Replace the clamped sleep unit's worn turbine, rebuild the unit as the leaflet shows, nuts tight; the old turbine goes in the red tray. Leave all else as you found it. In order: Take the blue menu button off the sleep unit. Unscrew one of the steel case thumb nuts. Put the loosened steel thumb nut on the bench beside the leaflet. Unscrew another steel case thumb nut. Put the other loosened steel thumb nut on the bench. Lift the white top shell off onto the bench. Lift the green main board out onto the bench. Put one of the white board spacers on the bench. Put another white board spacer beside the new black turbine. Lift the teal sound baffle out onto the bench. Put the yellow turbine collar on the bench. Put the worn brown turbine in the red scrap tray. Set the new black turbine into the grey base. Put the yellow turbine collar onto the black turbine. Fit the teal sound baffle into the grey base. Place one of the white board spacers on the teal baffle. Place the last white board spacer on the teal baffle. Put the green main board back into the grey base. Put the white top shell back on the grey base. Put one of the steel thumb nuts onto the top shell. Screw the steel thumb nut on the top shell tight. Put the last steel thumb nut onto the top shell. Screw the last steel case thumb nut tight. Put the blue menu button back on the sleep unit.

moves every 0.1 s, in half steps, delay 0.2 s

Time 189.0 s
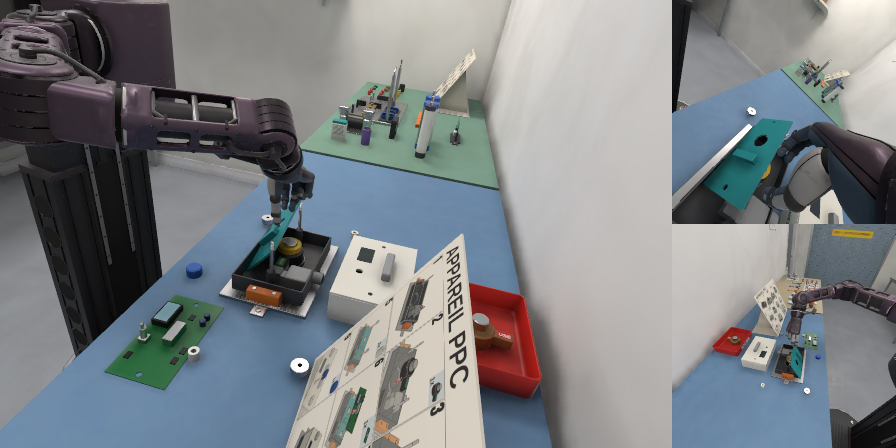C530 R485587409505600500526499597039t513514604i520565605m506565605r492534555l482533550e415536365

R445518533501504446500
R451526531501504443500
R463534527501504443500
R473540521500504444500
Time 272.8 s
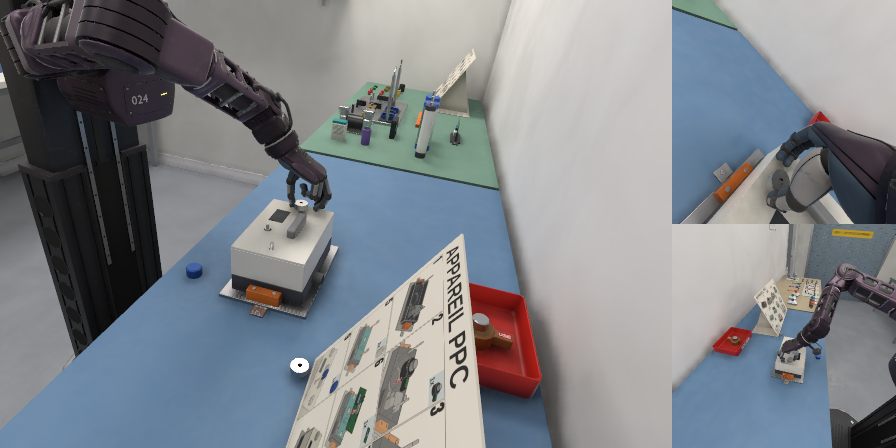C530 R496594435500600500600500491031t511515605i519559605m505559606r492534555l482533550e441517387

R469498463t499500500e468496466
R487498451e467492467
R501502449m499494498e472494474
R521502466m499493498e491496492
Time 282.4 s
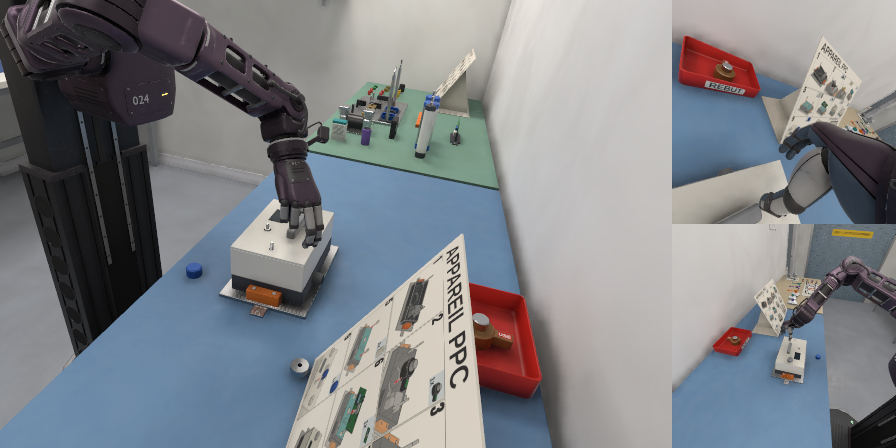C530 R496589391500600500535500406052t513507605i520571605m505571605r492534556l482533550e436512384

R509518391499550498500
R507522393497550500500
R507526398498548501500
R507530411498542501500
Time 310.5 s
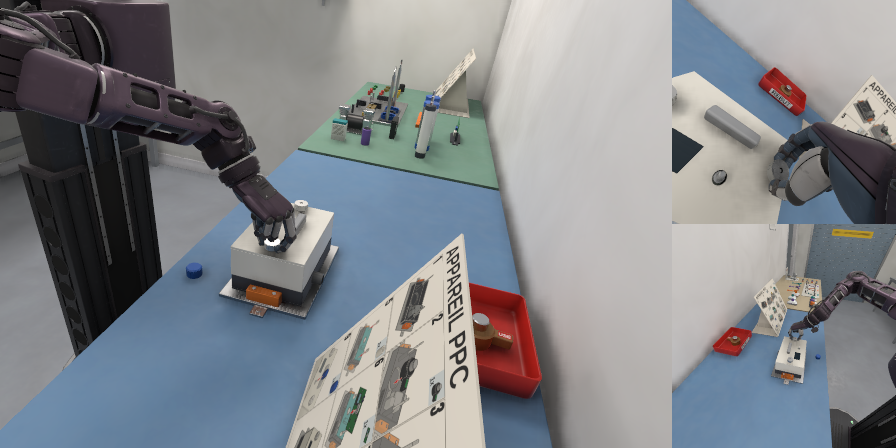C530 R483594395500600500592500461018t512524604i520555605m505554605r492534548l482534544e412526364

R501498504500542500500r499501499e532500515
R501500504500574500500t506514496e562484533
R501498504500562500500i498493498m500496499
R501498504498530501500t509512497i498494498r500501500
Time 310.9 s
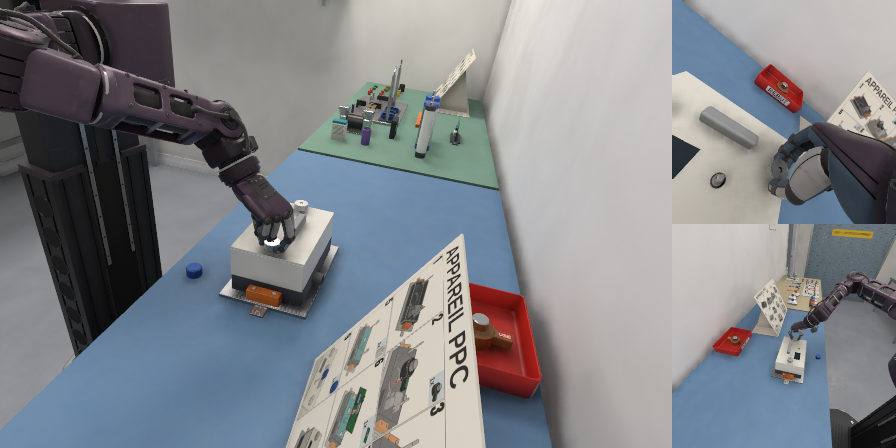C530 R483594395500600500584500446017t510524604i521554605m505554605r492535547l482535543e418525367

Rt510511497i498495498
R500498503500502500500t510510498m499496498
Rt510509498i499496499
R501498504t510511497i499494498
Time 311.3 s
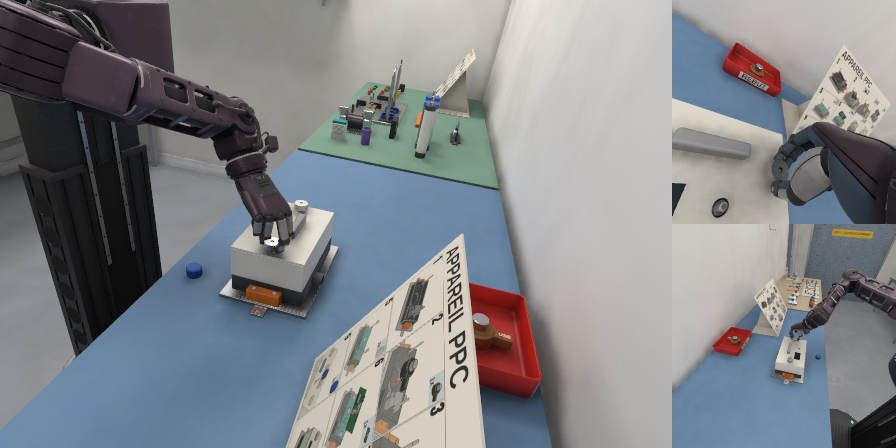C530 R483594395500600500571500430018t508524604i520554605m506554605r491536547l482535543e421524369

Rt505506499i499497499m500498499
Rt499500500i500499500m501500501
Rt500498500i500502500m501503500
Rt500496500i500504500m500504500
Rt501496500i500505500m500505500
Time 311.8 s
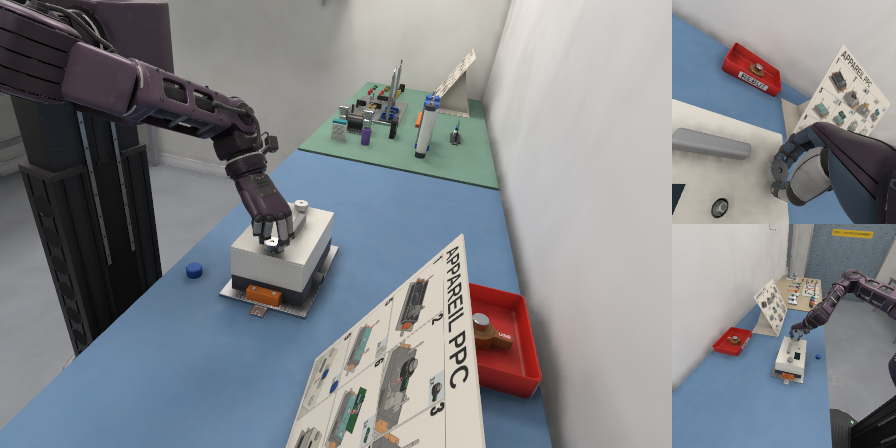C530 R483594395500600500571500430020t507523604i520555605m505555605r492536547l482535543e421524369

Rt501497500i500503500m500503500
Rt502498500m500502500r500499502l500499502
Rt503499500i500501500r500498503l500499503
Rt504500500r500498505l501498505
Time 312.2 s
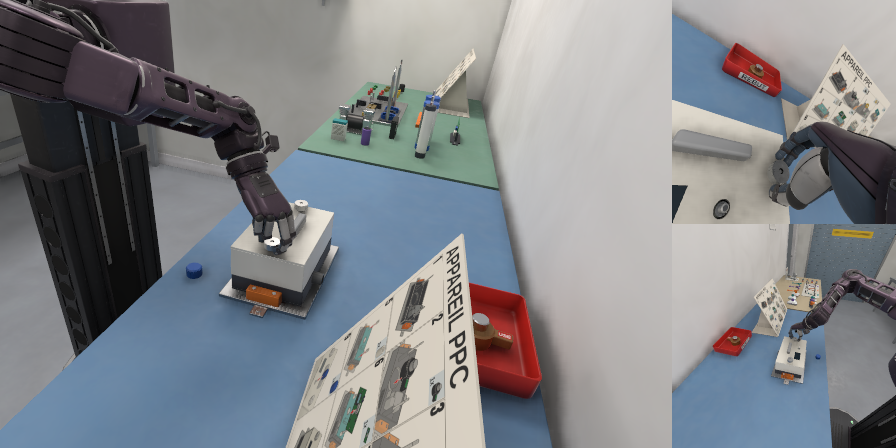C530 R483594395500600500571500430028t508519604i520559605m505560605r492536547l482535543e421524369

Rr500499503l500499503
R500500503500498500500l500500503
R500500503500492500500r500500502l500500502
R500500503500468500500e480496490
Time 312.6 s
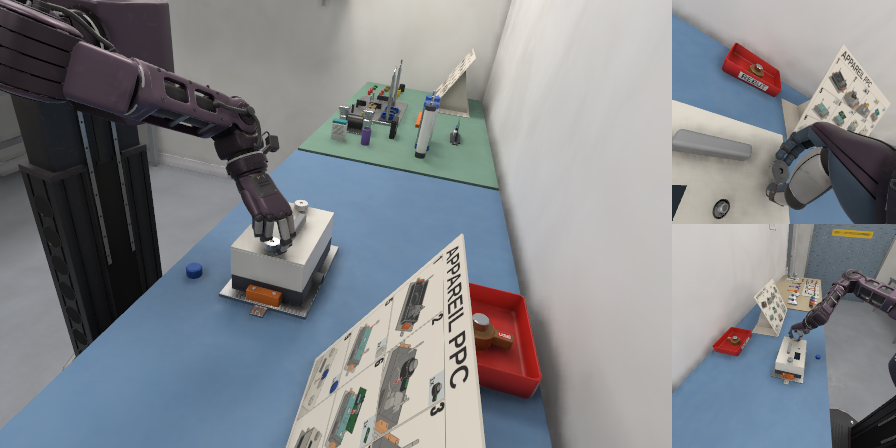C530 R483594395500600500571500430029t512519604i520560605m505560605r492534552l482533547e421524369

R498498504500434500500t501500500
R497498502500408500500r500500502l500500501
R497498502500398500500
R498498501499416498500r500500502e451504480
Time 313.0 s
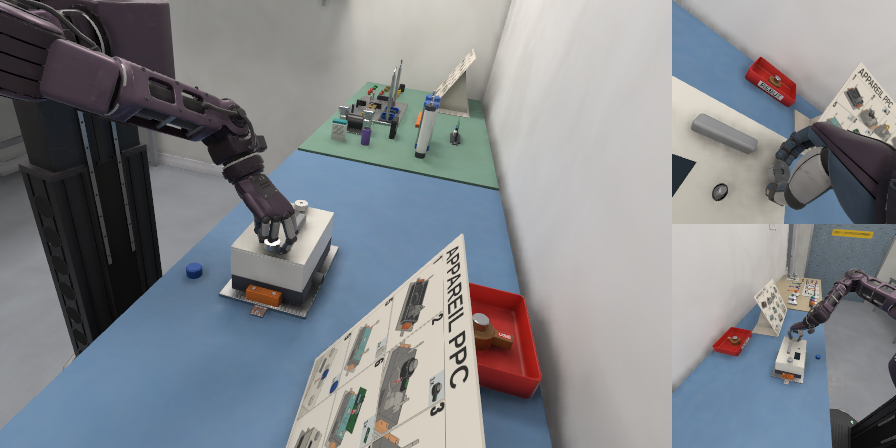C530 R483594396499600500592501461029t512519604i520560605m505560605r492534554l482533549e413523365

R501496502500454497500
hold
Rl501499501
hold
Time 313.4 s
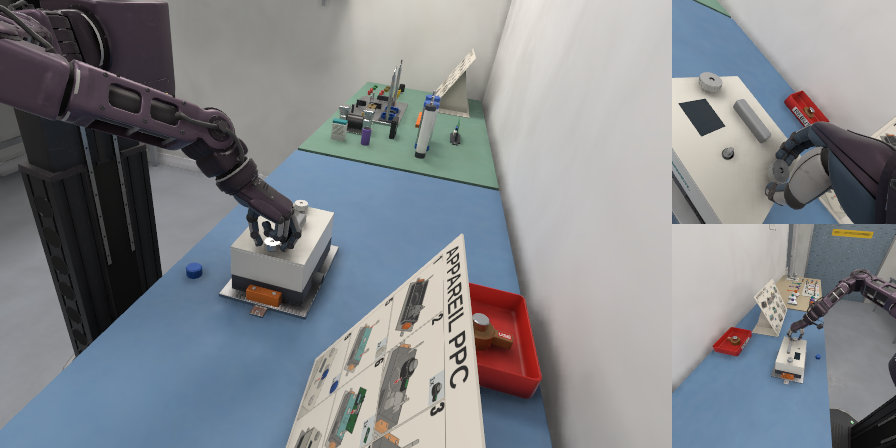C530 R483594395500600500600500499029t513519604i520560605m505560605r492534555l482533549e407524363

Rt500504500i500495500m500495500
R500500503
Ri500495500m500495500
Rt500503500i500497500m500497500
Rt501508498i499496499m500496498l500500499
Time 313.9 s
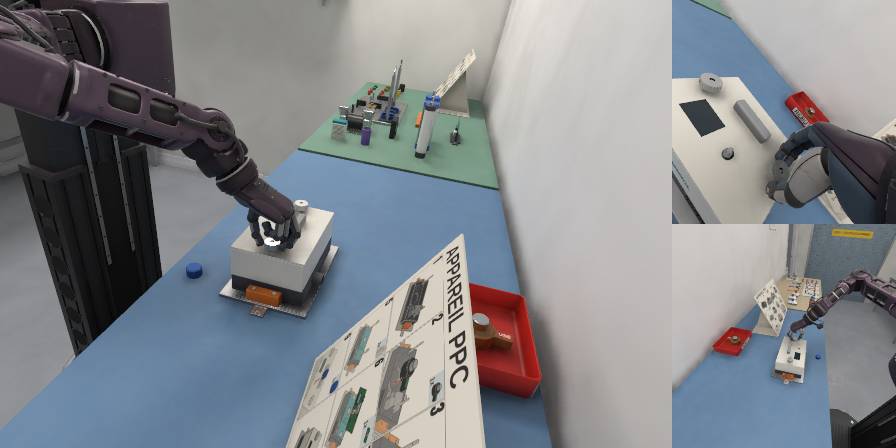C530 R483594396500600500600500498022t513522604i520556605m505556605r492534556l482533550e407524363

R500500503500506500500t503528489i498486495m499487494r500500498l500500498
R500500503500516500500t506542476i497479490m499479488
R500498503498546501500t505539478i497480491m499480490r500500497l501500498
R500498500498570501500t505537480i496482493l501500498e531504511
R501498502499556498500t505532484i494486495m502483493r500500498
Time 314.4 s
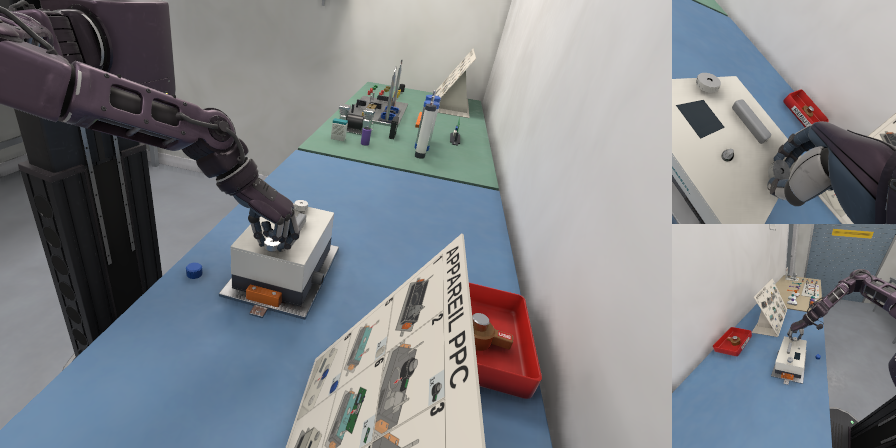C530 R483595396500600500600500491015t512525603i523551604m503555604r492534554l482533549e409525363

R503498500499526498500t507526489i495488496m502486495r500500498l500500498
R500498500t509520493i496493497m502489496r500500498l500500498
R500498500t509514496i496495498m500492497r500500498
Rt509510498i497496499m501494498r500500498l500501498
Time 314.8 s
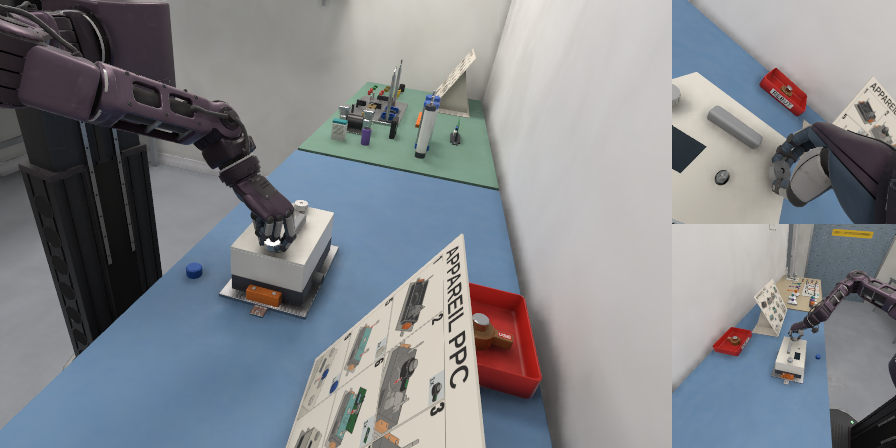C530 R483594396500600500592500461015t508525603i522551605m505555605r492534552l483533546e412525365

R500500500501524502500t508506499i497497499m500496498r500500498
R498500501501564502500t507505499i498498499m500497499r500501498e546496523
R499500506500574500500t505504499i499497499m500498499r500501499l500501500e557482531
R501498507497546500500t505506499i499495499r500502500
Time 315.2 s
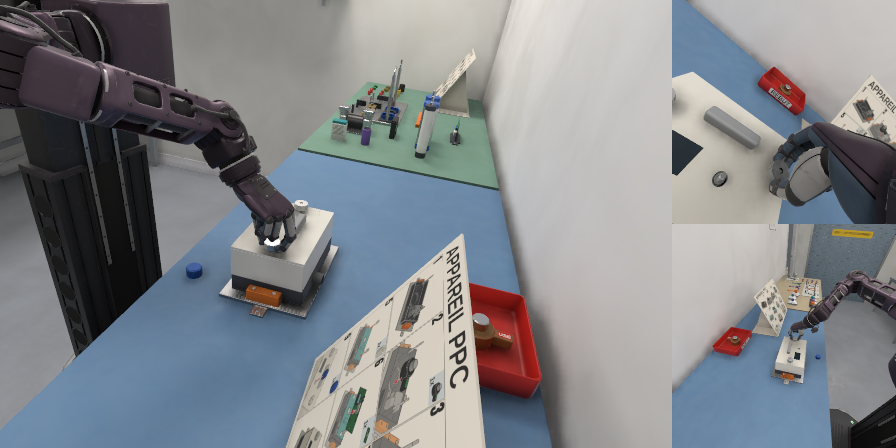C530 R483594395500600501587501451018t511523604i520554605m505554605r492533549l482534544e416525366

R501498504t506513497i499493498m500495498
Rt503520493i498490497m499490496
Rt502523492i498489496m499488495r499501499l500500499
Rt501514496i499493498m500493498
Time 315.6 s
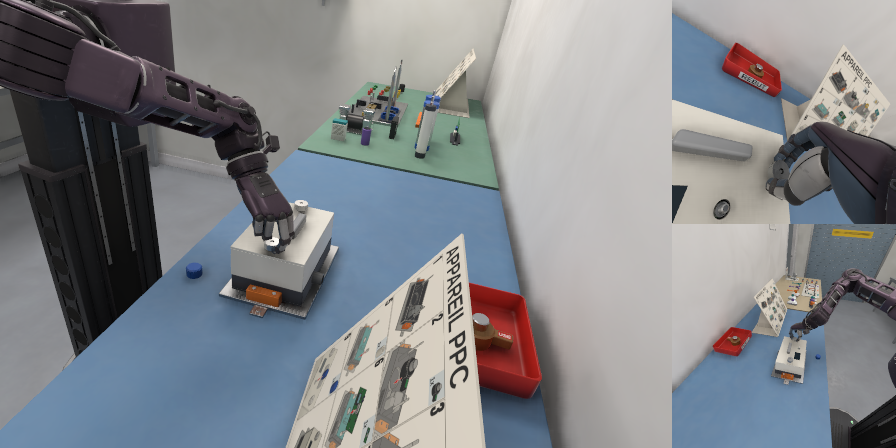C530 R483594395500600500571500429018t515523604i520554605m505555605r492535549l482534544e421523369

Rt500504499i500498499m501498499r500500499l500500499
Rt500498500i500501500m501502500r501499501l500500501
Rt500496500i500504500m500504500
Rt500495500i500505500m500505500
Rt499483500i500519500m500516500r500499502l500500501
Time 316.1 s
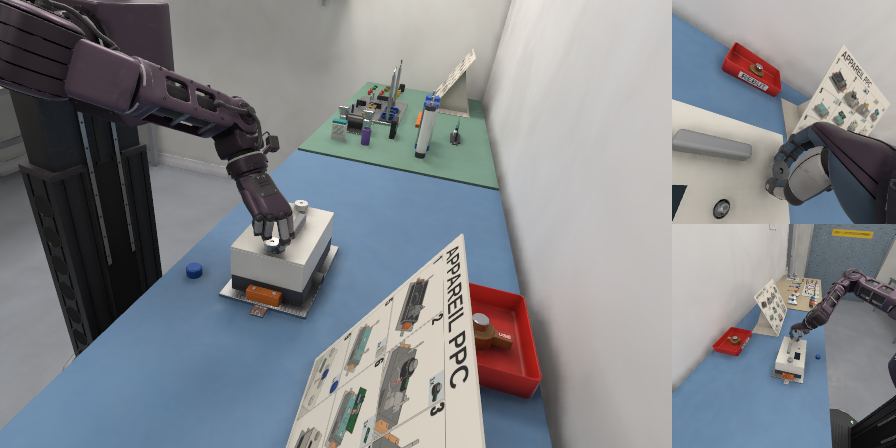C530 R483594395500600500571500429022t515522604i520555605m506556605r492535549l482534544e421523369

Rt499486500i500516500r500498503l500500502
Ri500511500l501499504
Rt499496500r499500504l501499504
Rt499499500
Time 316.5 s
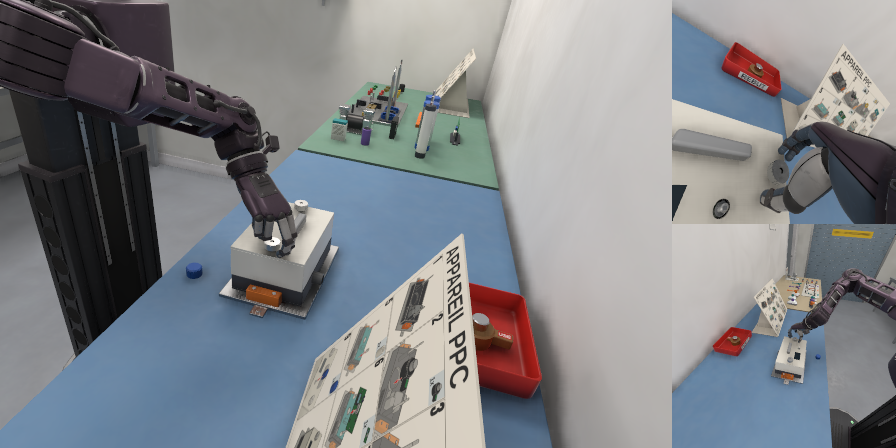C530 R483594395500600500571500429051t514508604i520572605m506571605r492533552l482534547e421523369

Rr499501503
hold
Rr500500501l500499501
hold
R500496503
R500486503e500480503
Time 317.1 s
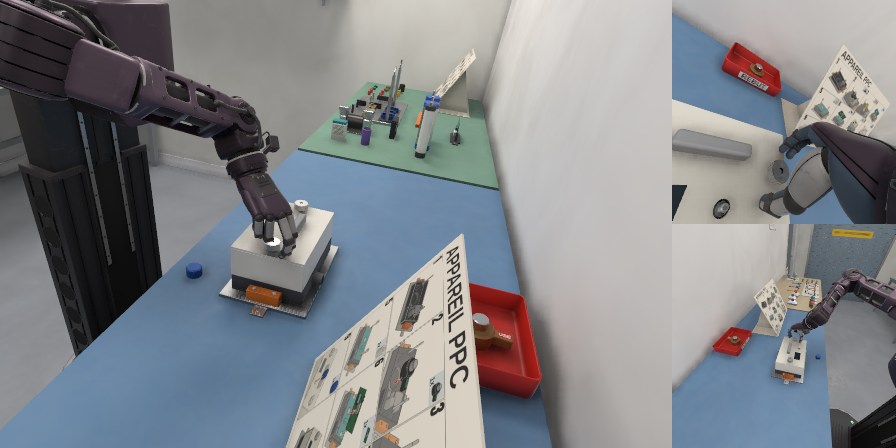C530 R483594395500600500571500429053t513506604i520572605m506572605r491534555l482533550e421523369

R497474502e497464505
R489468506500492500500e484464500
R479468509500480500500e469476489
R466480512500462500500e445494472
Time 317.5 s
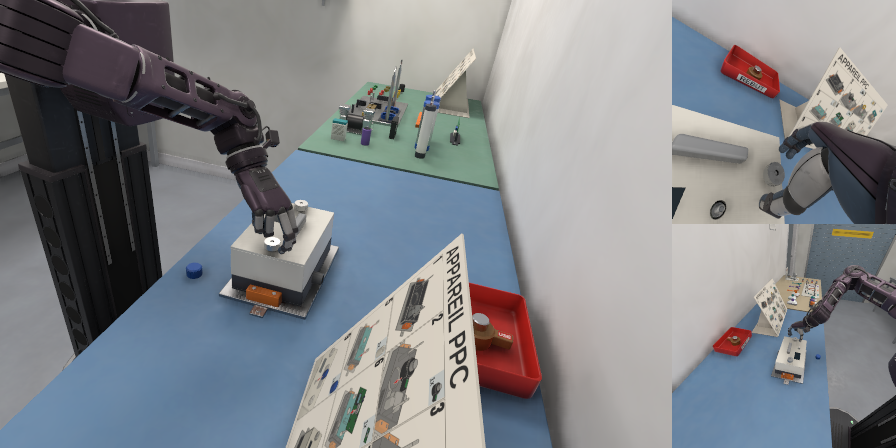C530 R483590396500600500572500431053t513506604i520572605m506572605r492534555l482532550e420518370

R454492513500448500500e429506464
R450502514500440500500e420518463
R451506515500436500500e421526468
R452508517500438500500e417536469
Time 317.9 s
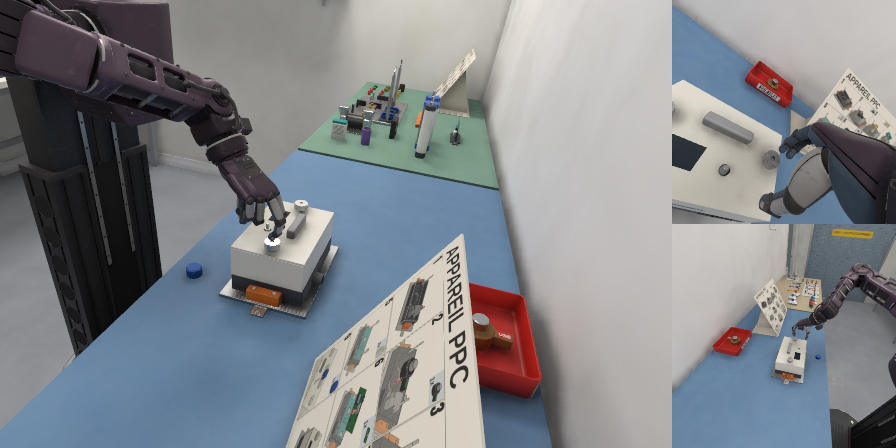C530 R475588398500600500590500457053t513506604i520572605m506572605r492534555l482532550e408518364

R451510515500438500500e420532476
R451512515500438500500e426530484
R451512515500436500500e430528489
R451514515501436502500e435532492
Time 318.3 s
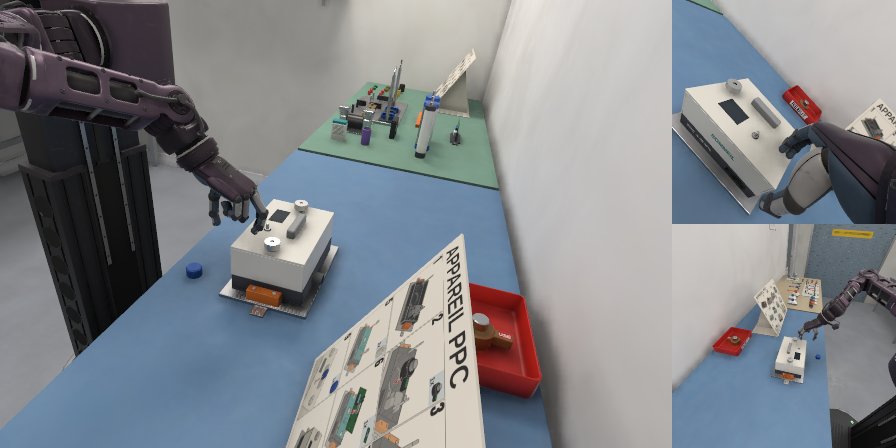C530 R465590400500600500600500498053t513506604i520572605m506572605r492534555l482532550e393524359

R453514514500436500500e442522494
R453516514500438500500e453524499
R453520514498438501500
R453524514500440500500
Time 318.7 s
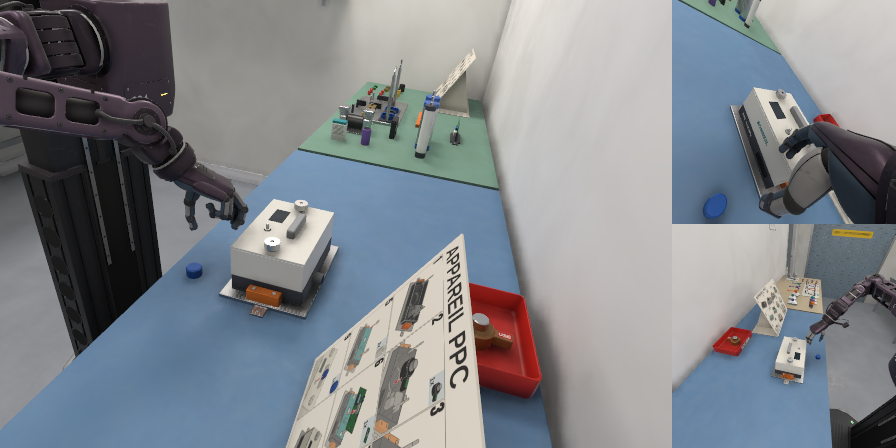C530 R455593403500600500591500541053t513506604i520572605m506572605r492534555l482532550e381530358

R457530513500446500500e480520500
R470548511500464500500
R485562507
R495562504
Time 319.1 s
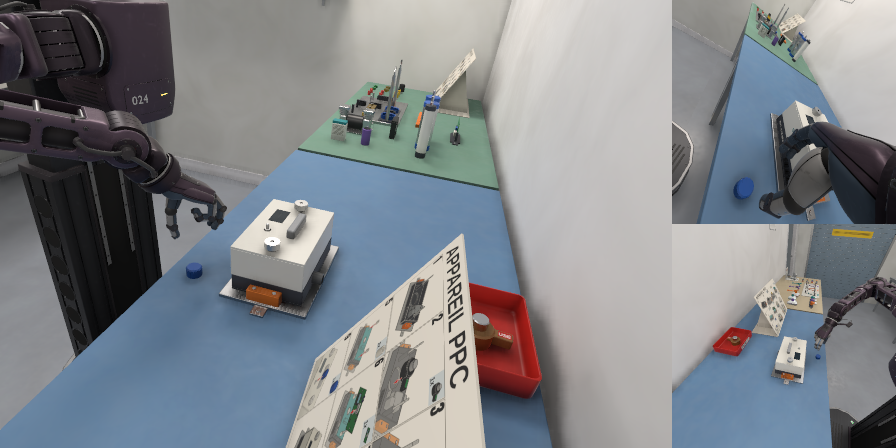C530 R447600405500600500572500569053t513506604i520572605m506572605r492534555l482532550e377534358

R500552503
R501532502
R501514502
R500504503
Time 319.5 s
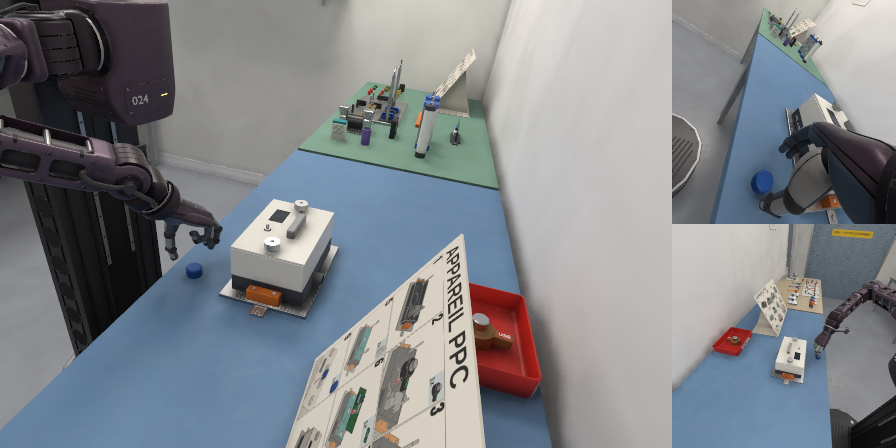C530 R447610405500600500571500570053t513506604i520572605m506572605r492534555l482532550e380537358

hold
hold
hold
R501510502t500505500i500495500m500495500
R500520503
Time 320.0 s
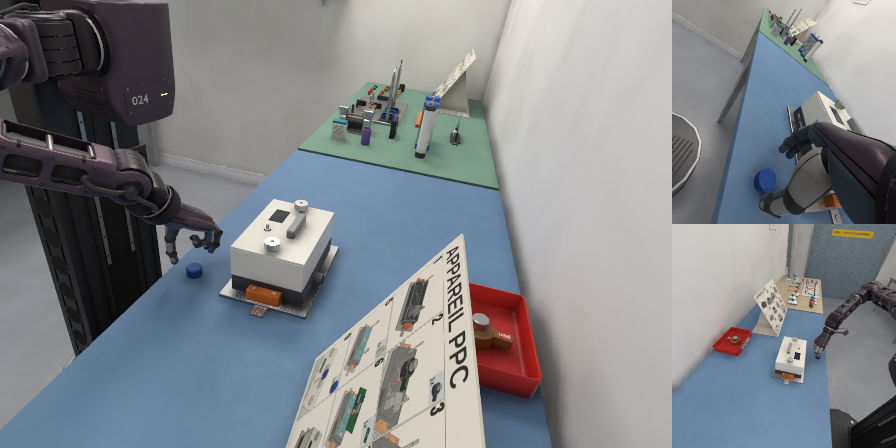C530 R447611405500600500571500570053t513506604i520572605m506572605r492534555l482532550e381537358

R498526501t500505500i500495500m500495500
R498526501t500504500i500495500m500495500e504518502
R498526501t500504500i500495500m500495500e504518502
R500524503t500504500i500495500m500495500e507516502
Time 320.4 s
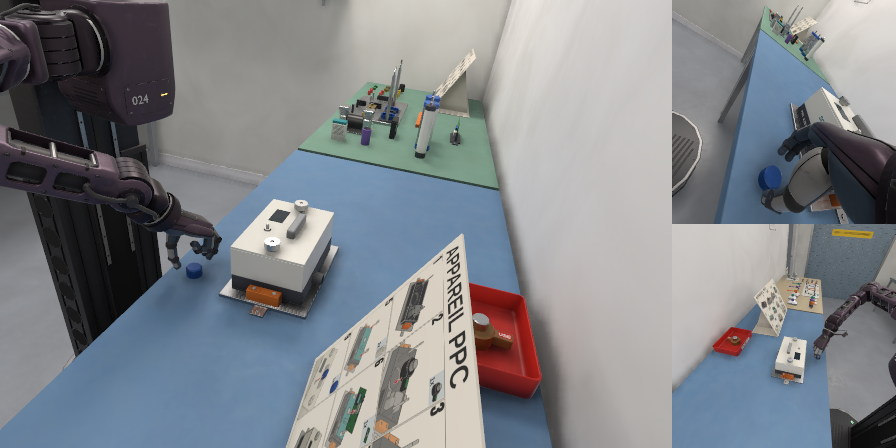C530 R446615405500600500571500570042t513512604i520566605m506567605r492534555l482532550e382539358

R500516503t500504500i500495500m500495500
Rt500504500i500495500m500495500
R500500503499498498500t500504500i500495500m500495500
Rt500504500i500495500m500495500
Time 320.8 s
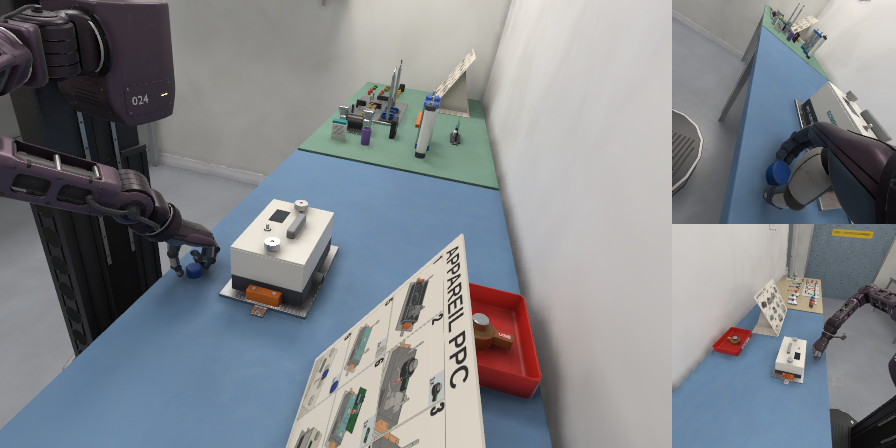C530 R446619405500600500571500570031t513516604i520560605m506560605r492534555l482532550e383541358

R501500502500500500500t500504500i500495500m500495500
R501500502t500504500i500495500m500495500
Rt499500500i500495500m499500500
Ri500494500m500501500
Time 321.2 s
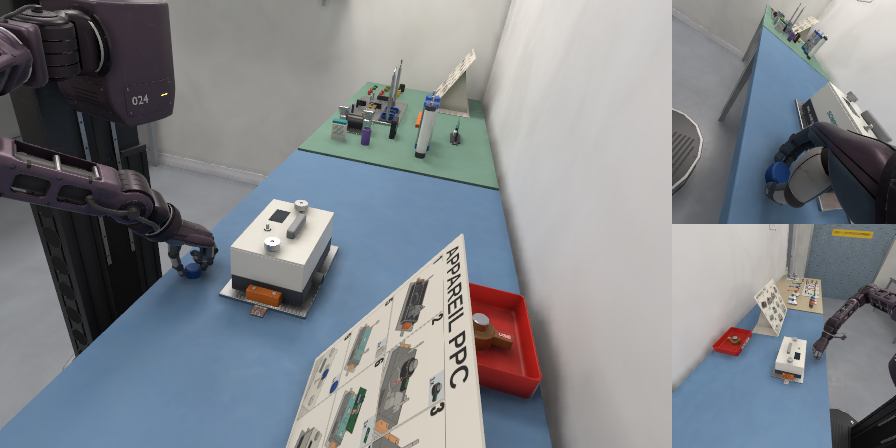C530 R446619405500600500571500571023t513519605i520554606m506556606r492534555l482532550e383541358

Rt500503499i500499499m500498499
R500496503t501512497i499497498m500494498r500500499l500500499
R500482503t502519495i499495497m500491497r500500497l501500498
R501462502t502517496i499493498
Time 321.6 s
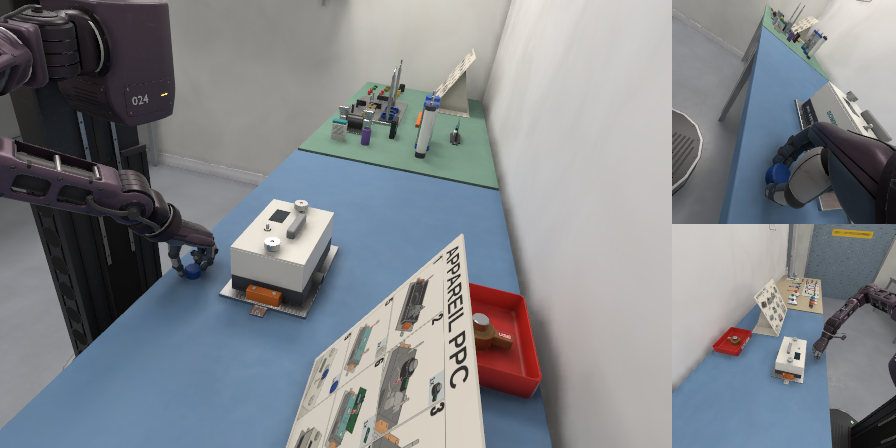C530 R446618405500600500571500571022t513519604i520552605m505556605r492534555l482532550e383541358

R501440502l501500498
R500426503m499491497r500500498l501500498
R502424503t501516496r500500498
R508430504500502500500i498493498r500500498l500500498
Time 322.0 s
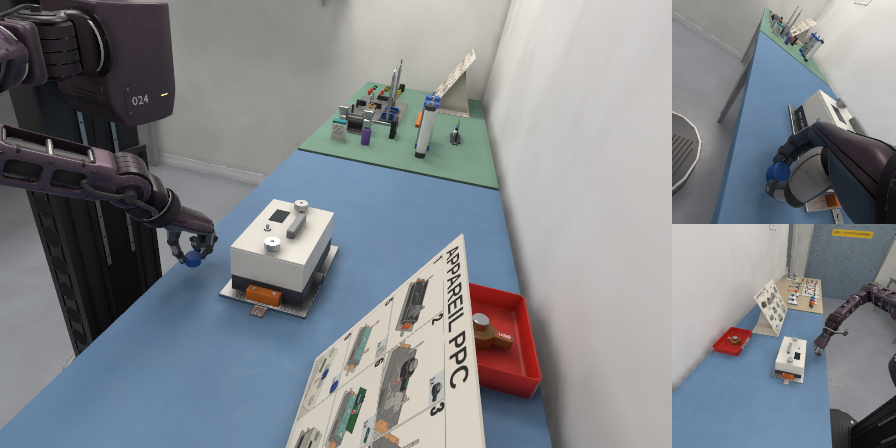C530 R447608405500600500571500571020t513521604i520551605m506555605r492534553l483533548e379538358

R526444507500514500500t501518495i498492497m500490496r500500498l500500498
R546458510500526500500r500500498
R557468514500534500500r500500498l500501498
R561472513500536500500t501519494r500501498
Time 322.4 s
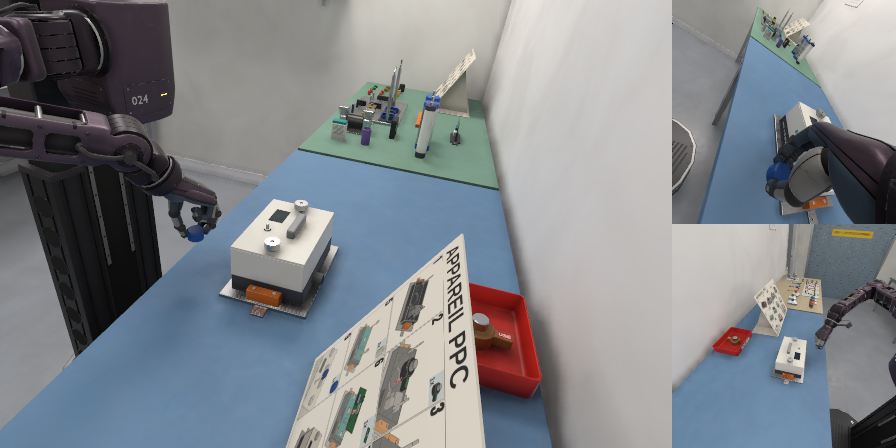C530 R451596406500600500577500564019t513521604i520551605m505555605r492533550l482533545e379534358

R558476513500538500500e556482504
R558478513500538500500m499489496l500501499e558488506
R558480513500538500500t501520494i499492497r500501499e560492509
R560482514500538500500e561496510
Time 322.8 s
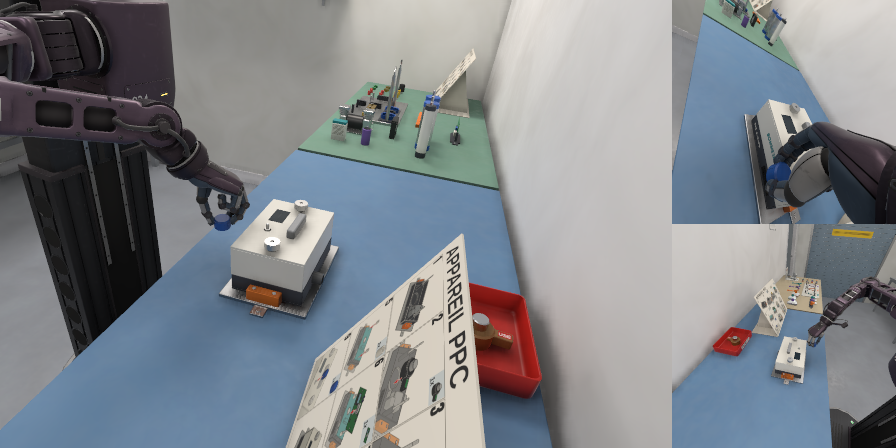C530 R463591408500600500590500543019t513522604i520551605m505555605r492534548l482534544e391531358

R560484514500538500500l500501499e564494513
R558488513499536498500
R549500510499530498500
R536510510500522500500m500489495r499501499
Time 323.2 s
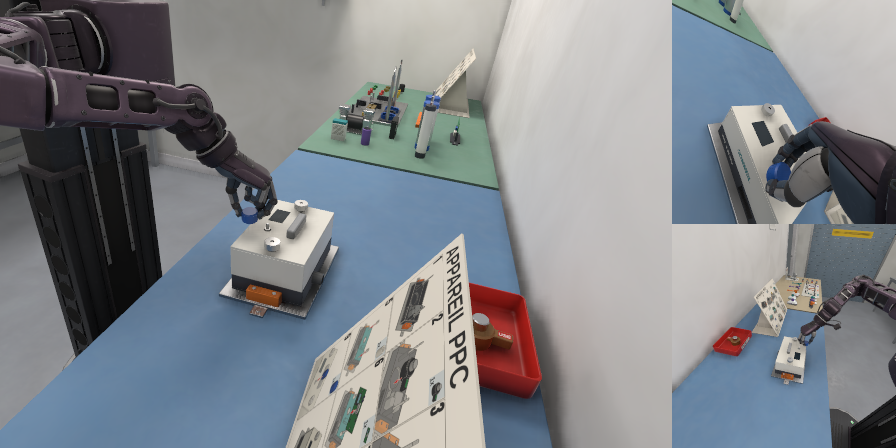C530 R475588410499600500598501519019t514521604i520551605m504555605r492535548l482535543e403531361

R518510506
hold
R500500503
R500500503499500498500
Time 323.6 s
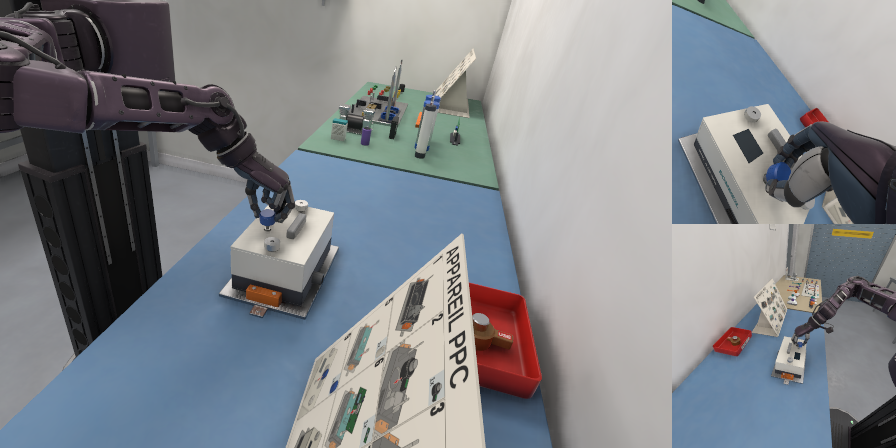C530 R480590411499600500600501509019t514521604i520551605m504555605r491536547l482535543e409532363

Rt500520494
R500498503
R498502504500500497500
R495506507501500492500
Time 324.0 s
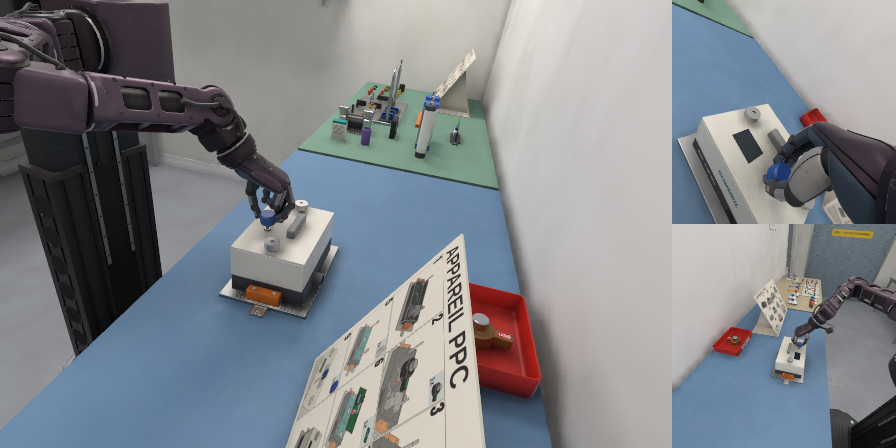C530 R480590411500600499600500509019t513521604i520550605m504555605r491536547l482535543e409532363

R495510507500500490500
R498506504
R501504504
hold
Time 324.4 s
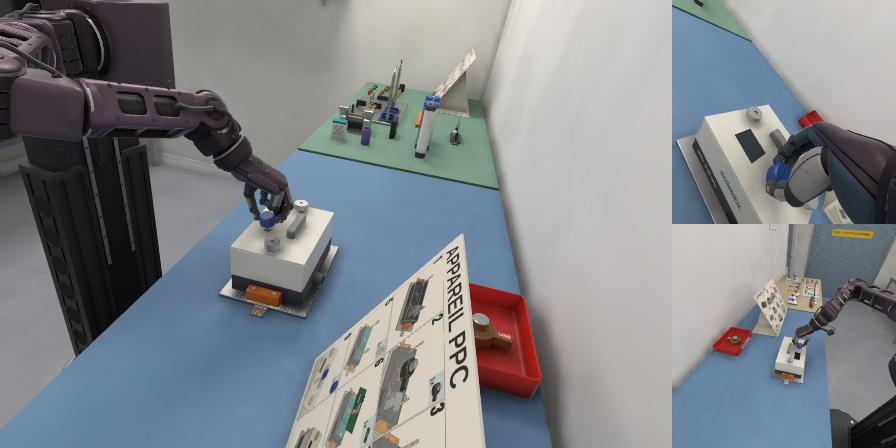C530 R479591412505600499599495509019t513521604i520550605m504555605r491536547l482535543e408534362

R499502506
R498502504t499521494
R497502502
hold
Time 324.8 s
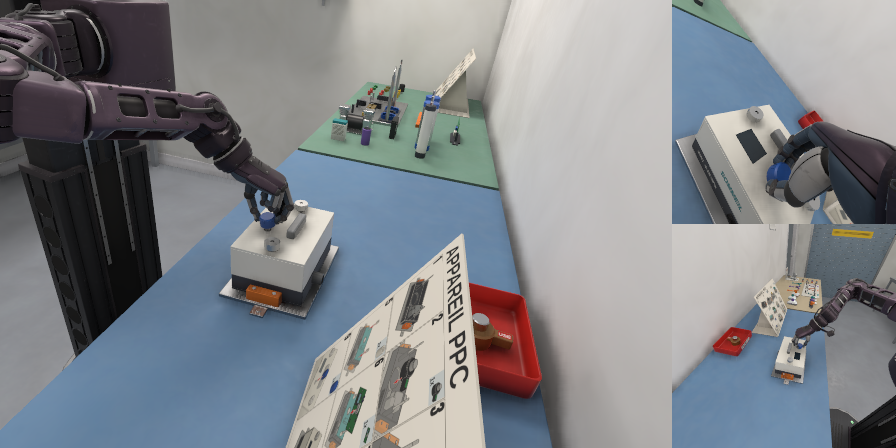C530 R479592412505600499599495509019t513521604i520550604m504555605r491536547l482535543e408535362

R498502501
R500504500
R500504500
R501506502
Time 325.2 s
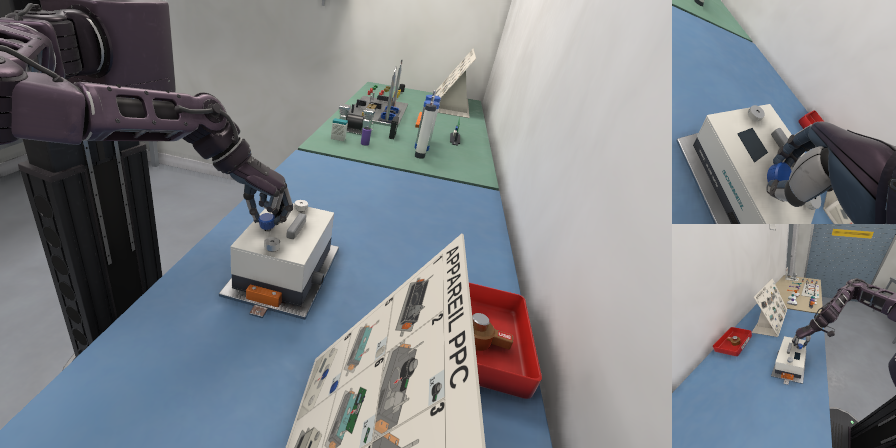C530 R479592412505600499599495509019t512522605i520550604m504555605r491536547l482535543e408535362

hold
hold
R500500503
hold
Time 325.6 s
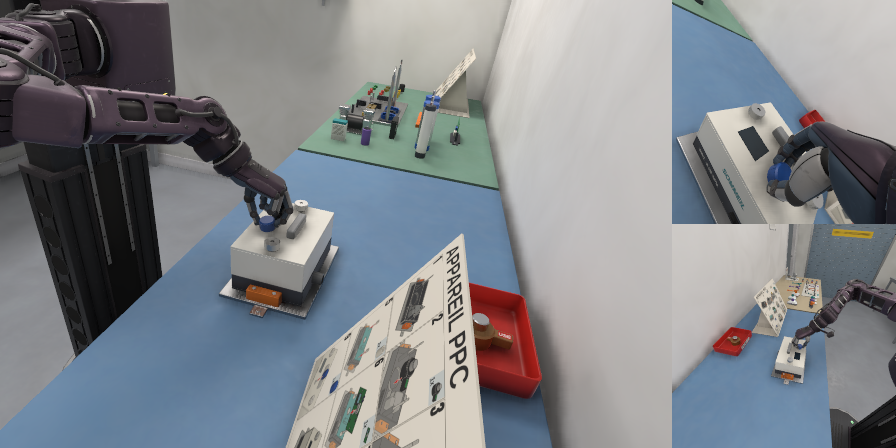C530 R479593412505600499599495509019t512522605i520550604m504555605r491536547l482535543e408536362

hold
Rt500511497i499497499m500494498
Rt501500500i500499500m500499500
Rt500498500i500502500m500502500
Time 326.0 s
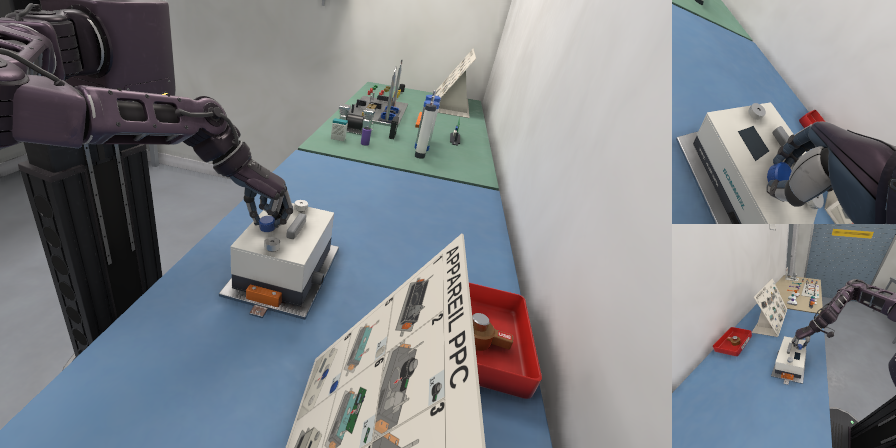C530 R479593412505600499599495509019t512522605i520550604m504555605r491536547l482535543e408536362

Rt500496500i500504500m500504500
Rt500494500i500511500m500508500r500500501l500500501
Ri500511501m501507500r500498505l501497503
Rt500498500m501504500r500499504l500499504
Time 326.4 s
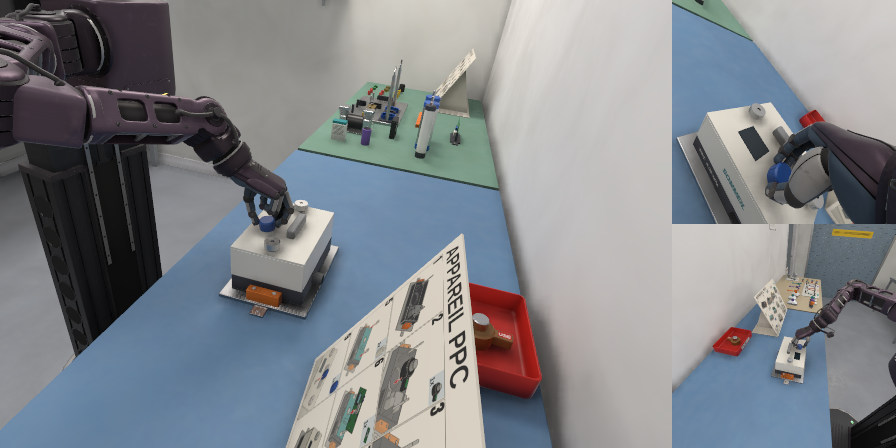C530 R479593412505600499599495509028t512517605i520555605m504560605r491536547l482535543e408536362

Ri500503500l501499505
Rr500500502l500500504
Rl501499503
Rr500500502
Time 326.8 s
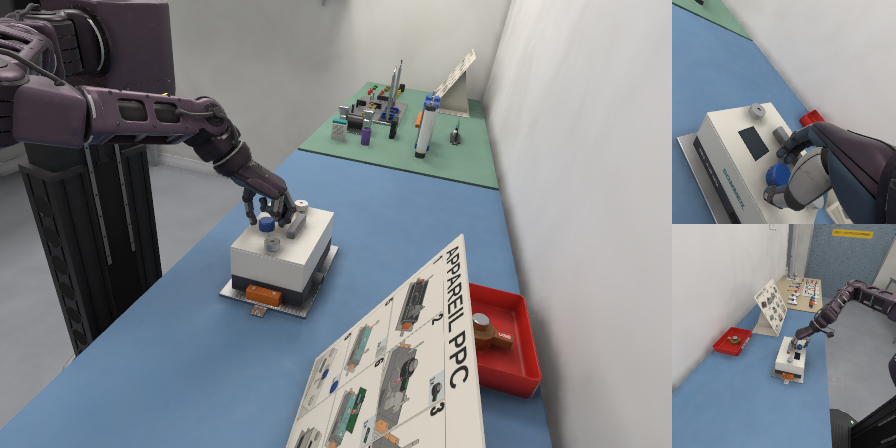C530 R479593412505600499599495509036t512515605i520563605m505564605r491534551l482533548e408536362

Rr500500502
R500492503l500500501
R500480503r500500502
R496474501500500503500
R489480499501500507500
